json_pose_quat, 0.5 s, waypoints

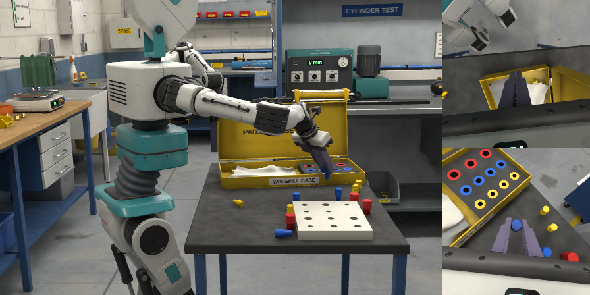R 558 -304 87, 56 10 -82, 18 -98 0, 22. L 309 45 126, 0 0 -100, 49 87 0, 3. Base. Camera -621 -1687 576, 47 85 -22, 87 -49 -3
{"right": {"position": [0.558, -0.304, 0.087], "rotation": [0.027, -0.950, -0.086, -0.299], "gripper": 0.022}, "left": {"position": [0.309, 0.045, 0.126], "rotation": [0.000, -0.256, -0.967, 0.001], "gripper": 0.003}, "base": [0.000, 0.000, 0.000]}

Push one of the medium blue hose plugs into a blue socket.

{"right": {"position": [0.693, -0.228, 0.110], "rotation": [0.025, -0.950, -0.087, -0.299], "gripper": 0.000}, "left": {"position": [0.310, 0.046, 0.125], "gripper": 0.006}}
